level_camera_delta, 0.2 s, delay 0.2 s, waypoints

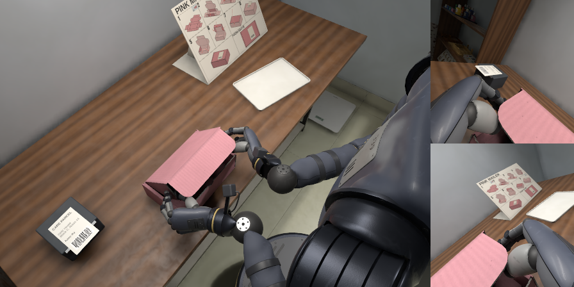R 8 739 514, -86 42 29, 26 -12 96, 0, tips 18 38 124, 23 55 126, 9 51 126, -11 43 56, -22 42 51. L -128 739 340, -49 42 76, 86 13 49, 0, tips 18 -37 124, 22 -53 126, 6 -49 125, -10 -43 56, -22 -42 51. Base. Camera 1648, -1 83 56, 100 2 0

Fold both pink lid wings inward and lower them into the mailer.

R503512497500497500501t498518493i498487496m496487493r500500500l500500500 L504512499501503501500t498481493i498516494m499506497r500500500l501501501 B500500500
